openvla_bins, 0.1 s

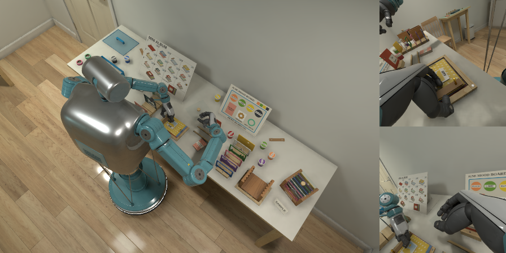R 65 -53 1692, -71 -8 70, 50 -75 43, 12, tips 15 33 124, 21 60 125, 4 60 125. L -157 -46 1886, -26 63 73, -75 -61 26, 16, tips 17 -25 107, 17 -68 108, 6 -44 74. Base. Camera 2438, 1 -49 -87

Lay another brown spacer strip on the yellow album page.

128 128 128 128 128 128 32 128 128 128 128 128 128 128 128 128 128 126 123 128 128 128 44 128 128 128 128 128 128 128 128 128 128 128 128
